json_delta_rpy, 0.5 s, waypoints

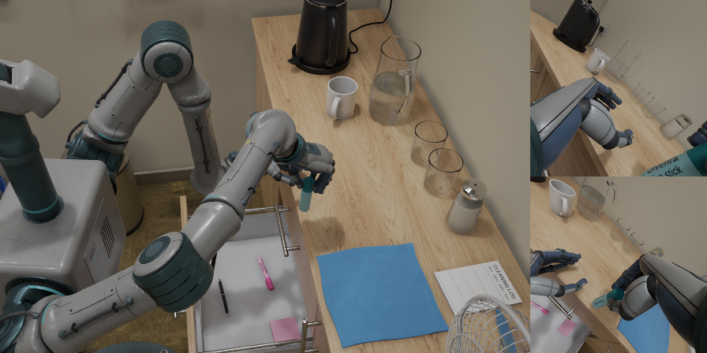R 518 213 601, -4 3 -100, 91 42 -2, 17, tips 14 28 122, 21 58 122, 4 60 124, -12 52 119, -28 53 107. L 510 309 530, 94 -26 -20, -27 -96 -2, 52, tips 15 -14 122, 21 -81 123, 4 -81 122, -12 -82 120, -27 -83 106. Camera 467 -611 1488, -4 68 -73, 100 5 0

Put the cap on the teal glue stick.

{"right": {"position": {"x": -99.3, "y": -4.4, "z": -60.1}, "rotation": {"roll": -0.9, "pitch": 3.5, "yaw": 21.6}, "grip": 0.01, "thumb": {"thumb_x": 2.7, "thumb_y": 26.8, "thumb_z": -10.1}, "index": {"index_x": -1.1, "index_y": -9.8, "index_z": -3.0}, "middle": {"middle_x": 0.8, "middle_y": -16.4, "middle_z": -8.0}, "ring": {"ring_x": 0.0, "ring_y": -0.1, "ring_z": 0.0}, "little": {"little_x": 0.2, "little_y": 0.3, "little_z": 0.4}}, "left": {"position": {"x": -14.7, "y": 89.6, "z": 10.8}, "rotation": {"roll": 0.3, "pitch": -0.3, "yaw": -15.8}, "grip": 0.57, "thumb": {"thumb_x": -0.1, "thumb_y": 0.8, "thumb_z": -0.2}, "index": {"index_x": 0.0, "index_y": -0.3, "index_z": -0.4}, "middle": {"middle_x": 0.0, "middle_y": -0.1, "middle_z": 0.0}, "ring": {"ring_x": 0.0, "ring_y": -0.1, "ring_z": 0.0}, "little": {"little_x": 0.0, "little_y": -0.2, "little_z": 0.4}}}
